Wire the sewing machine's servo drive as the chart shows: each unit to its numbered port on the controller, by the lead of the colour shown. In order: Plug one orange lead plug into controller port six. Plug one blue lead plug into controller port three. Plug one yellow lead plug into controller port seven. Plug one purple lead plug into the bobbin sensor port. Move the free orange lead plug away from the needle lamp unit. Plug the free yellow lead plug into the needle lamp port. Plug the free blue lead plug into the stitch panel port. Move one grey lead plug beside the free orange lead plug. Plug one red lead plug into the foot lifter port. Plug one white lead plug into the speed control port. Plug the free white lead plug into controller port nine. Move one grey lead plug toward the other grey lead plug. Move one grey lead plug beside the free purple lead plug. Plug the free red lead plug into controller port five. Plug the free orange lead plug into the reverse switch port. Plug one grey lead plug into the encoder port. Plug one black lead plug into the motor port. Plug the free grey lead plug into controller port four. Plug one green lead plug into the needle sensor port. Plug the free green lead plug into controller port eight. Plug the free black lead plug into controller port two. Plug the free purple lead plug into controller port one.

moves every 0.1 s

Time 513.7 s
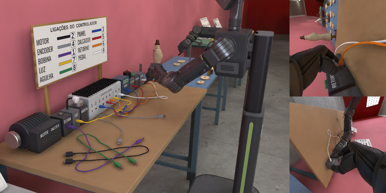C519 R561605793445582518469500405014t512521604i513558605m506536562r492534555l482533550e662568790 L500647751438572531457502410003t515471604i513450606m505462553r492464547l481465542e537614647

L489503497
L494501498500503498500
L498499498
hold
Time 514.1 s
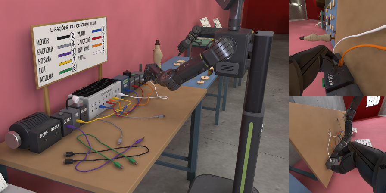C519 R561605793445582518469500405014t512521604i513558605m506536562r492534555l482533550e662568790 L497648751441574533453502412003t513472604i513451606m505462553r492464547l481465542e535611647

hold
hold
hold
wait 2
L500499498
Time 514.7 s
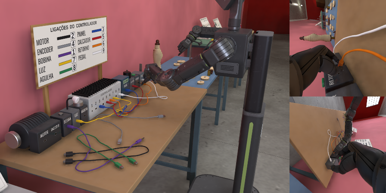C519 R561605793445582518469500405014t512521604i513558605m506536562r492534555l482533550e662568790 L497648751441574533453502412003t513472604i513451606m505462553r492464547l481465542e535611647

hold
hold
hold
hold
L501500497
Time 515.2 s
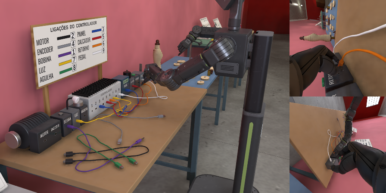C519 R561605793445582518469500405014t512521604i513558605m506536562r492534555l482533550e662568790 L497648751441574533453502412003t513472604i513451606m505462553r492464547l481465542e535611647

L500501496
L498501496
L497500498
L496500500
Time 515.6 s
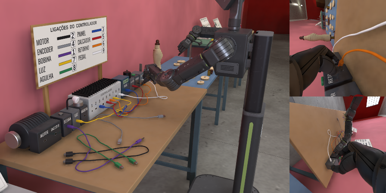C519 R561605793445582518469500405014t512521604i513558605m506536562r492534555l482533550e662568790 L496649750441574533453502412003t513472604i513451606m505462553r492464547l481465542e535611646

L497499501
L498498502
L499497503
hold
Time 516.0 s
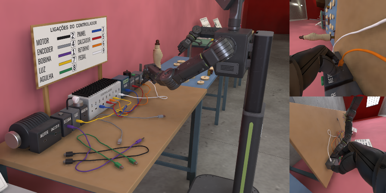C519 R561605793445582518469500405014t512521604i513558605m506536562r492534555l482533550e662568790 L495648751441574533453502412003t513472604i513451606m505462553r492464547l481465542e535610648

L501498501
hold
hold
hold
L500499500t500489497
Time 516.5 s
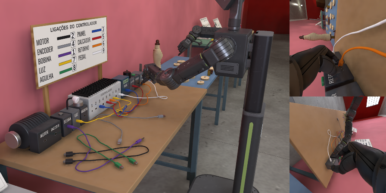C519 R561605793445582518469500405014t512521604i513558605m506536562r492534555l482533550e662568790 L495648752441574533453502412003t513472604i513451606m505462553r492464547l481465542e535610648

L499499501
L498499502
L498499502
hold
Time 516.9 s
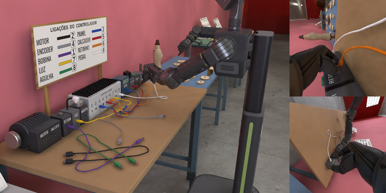C519 R561605793445582518469500405014t512521604i513558605m506536562r492534555l482533550e662568790 L494648753441574533453502412003t514472605i513451606m505462553r492464547l481465542e535610650

hold
Lt499486495i502512496
Lt499484494i502514495
Lt499482493i503516493
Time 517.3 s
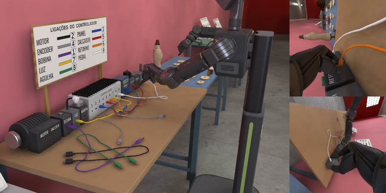C519 R561605793445582518469500405014t512521604i513558605m506536562r492534555l482533550e662568790 L494648753441574533453502412003t514472604i513451606m505462553r492464547l481465542e535609650

Lt499481492i503519492
Lt500479491i504521490
L501499500t502470485i503529484
L501500502t503469484i501530482
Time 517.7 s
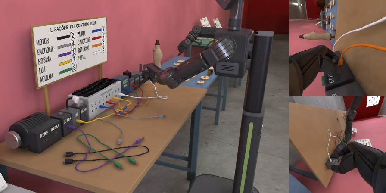C519 R561605792445582518469500405014t512521604i513558605m506536562r492534555l482533550e662568790 L494648753441574533453502412000t512470603i515452605m505462553r492464547l481465542e535609650

L499499503
L496499504
L494499504
L491499505
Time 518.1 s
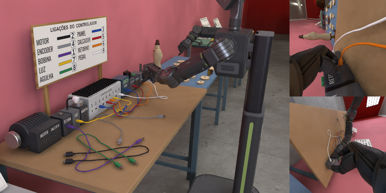C519 R561604792445582518469500405014t512521604i513558605m506536562r492534555l482533550e662568790 L494648753442574533453502412001t514471604i514452605m505462553r492464547l481465542e535609651

L489499505
L488500505
L488502505t499469484i506530482
L487502506
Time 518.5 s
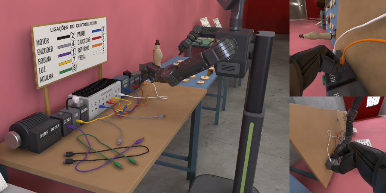C519 R562604792445582518469500405014t512521604i513558605m506536562r492534555l482533550e661568790 L492647754442574533453502412001t521471604i514453605m505462553r492464547l481465542e535607654

L487503506
L486503506e499488512
L490504506e499489510
L495505502i505521486
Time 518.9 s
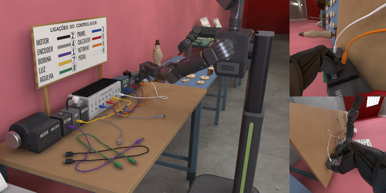C519 R561604792445582518469500405014t512521604i513558605m506536562r492534555l482533550e661568790 L489647756441574533453503412000t514466602i515461602m505462553r492464547l481465542e535604656

hold
hold
Lt497504502i499496503m500502510r500503508l501502508
Lt498496499i500499500m500502509l501502507
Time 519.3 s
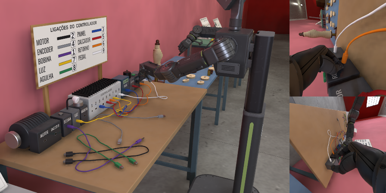C519 R562604792445582518469500405014t512521604i513558605m506536562r492534555l482533550e661568790 L489647756441574533453502412000t515466603i514459604m505463555r492465549l481466544e534603657

Lt497504502i499496502m500501508l501501506
L495506502t498499501i500502500
L494506504t499487495i502514494m500500499r500499499l500500499
L498502500t501475488i505525485m500500497r500500497l500500498
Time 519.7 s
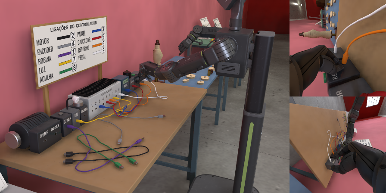C519 R562604792445581518469500405014t512521604i513558605m506536562r492534555l482533550e661568790 L489646756441574533453502412000t516467603i515459605m505464562r492466555l482467549e534603657

L498502500t502471484i506528481
Lt501474487i503523485m500500497r500500498l501500498
Lt500479490i503518489m500500497r500500498l501499498
Lt500480491i504517490r500500498
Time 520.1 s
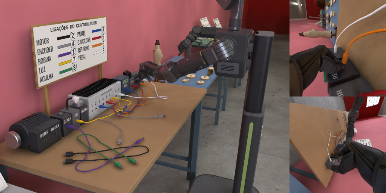C519 R561605792445582518469500405014t512521604i513558605m506536562r492534555l482533550e661568790 L489646756441574533453502412000t516467603i515460604m505464558r492466552l483467547e534603656

Lt499481492i503516491l500500499
L499502500t498490496i501507496m500500501r500500501l500501501
L500501500t497504500i499492500m500500504r500499503e498497500
L500500500t497512501i498483501m500500505r500500503e497496499
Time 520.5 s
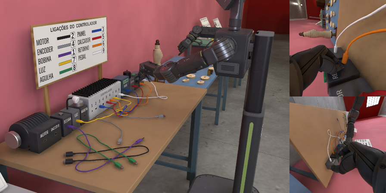C519 R561604792445582518469500405014t512521604i513558605m506536562r492534555l482533550e661568790 L489646756441574533453502412000t516467603i514458604m505464558r492466552l482467547e534603656

L502499499t496514502m500500502r500499503l500500501e496496497
L505497496t496514502m500500502r500500502l500500501
L509498493t496513502l500500501
L514499490500499501500t496511501l500500501
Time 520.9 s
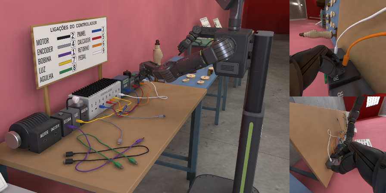C519 R561605793445582518469500405014t512521604i513558605m506536562r492534555l482533550e662568790 L490646756441574533453502412014t513480605i513443605m505464562r492466555l482467548e532602654

L519501488500497501500t498504500l500500502
L522504487501495502500t500497500
L522507487501494503500t501495500
L519508489502494503500
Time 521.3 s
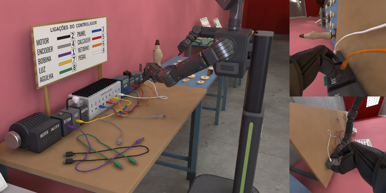C519 R561605793445582518469500405014t512521604i513558605m506536562r492534555l482533550e662568790 L495647753439573531456502410016t512482605i513443605m505464562r492466555l482467550e533607647

L513507491501495503500
L508505494
hold
hold
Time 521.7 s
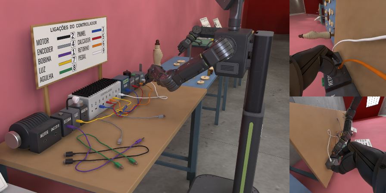C519 R561605793445582518469500405014t512521604i513558605m506536562r492534555l482533550e662568790 L499649750435571529461502408014t512479605i513443605m505464562r492466555l482467550e535612645

hold
hold
L494500502
L488500504
L488499504
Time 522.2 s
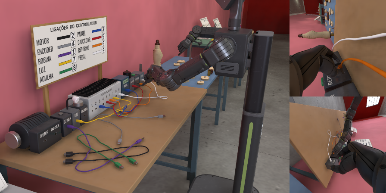C519 R561605793445582518469500405014t512521604i513558605m506536562r492534555l482533550e662568790 L498650751435571528461501408014t512479605i513443605m505464562r492466555l482467550e534611646

hold
hold
hold
hold
Lt500494500i500503501
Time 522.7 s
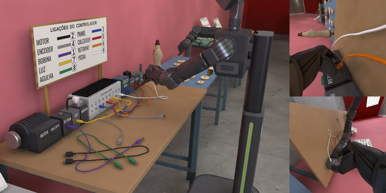C519 R561605793445582518469500405014t512521604i513558605m506536562r492534555l482533550e662568790 L496649751435571528461501408014t512479605i513443605m505464562r492466555l482467550e534610647

hold
Li500505500
Lt500494500i500507500
Lt500494500i500507500
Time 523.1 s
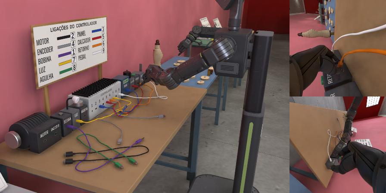C519 R561605793445582518469500405014t512521604i513558605m506536562r492534555l482533550e662568790 L496649751435571528461501408006t512474605i513447606m505464562r492466555l482467550e534610647

Lt500498500i501506500
Lt501495498i501505498
Lt501489496i502510496m500500498r500500499l500500499
Lt502483494i503514494m500500497r500500497l501500498
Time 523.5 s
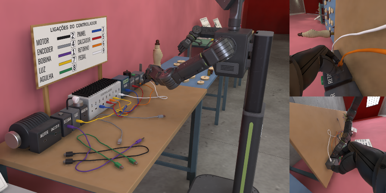C519 R561605793445582518469500405014t512521604i513558605m506536562r492534555l482533550e662568790 L496649751435571528461501408003t512472605i513450606m505464562r492466555l482467550e534610647

Lt502483494i503515494
Li502515494m500500497l501500498
Lm500500497r499500498l500500498
Lr499500498l500500498
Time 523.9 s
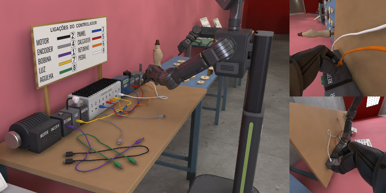C519 R561605793445582518469500405014t512521604i513558605m506536562r492534555l482533550e662568790 L496649751435571528461501408002t512471604i514451606m505464558r492466552l483467547e534610647

Lm500500497r500500498l500500498
Lt502487496i502513495r500500498
Lt502491497i501509497m500500497r500499498l500499498
Lt502493498i501507498m500499498
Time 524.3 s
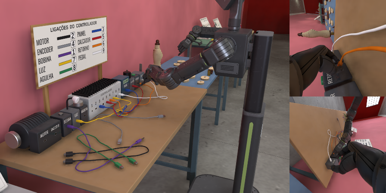C519 R561605793445582518469500405014t512521604i513558605m506536562r492534555l482533550e662568790 L496649751435571528461501408002t513472605i513450606m505463555r492466549l482467545e534610647

hold
Lt501490497i501509497r500499499l500499499
L500498499t501489497i501511497
L500497500i502511496r500499499
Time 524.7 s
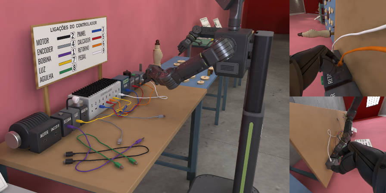C519 R561605793445582518469500405014t512521604i513558605m506536562r492534555l482533550e662568790 L496649752435571528461501408003t512472604i513450606m505463554r492465548l482466544e534610647

L500496501m500500499
L499496501r500499499
L499496501
hold
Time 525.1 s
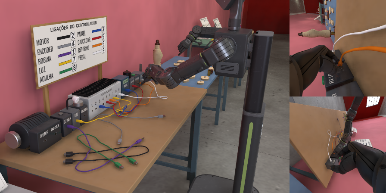C519 R561605793445582518469500405014t512521604i513558605m506536562r492534555l482533550e662568790 L495648752435571528461501408003t513472605i514451605m505463553r492464547l482465543e534609648

hold
Lt501487496i501511496
Lt501485495i502513495
Lt501483494i502515494
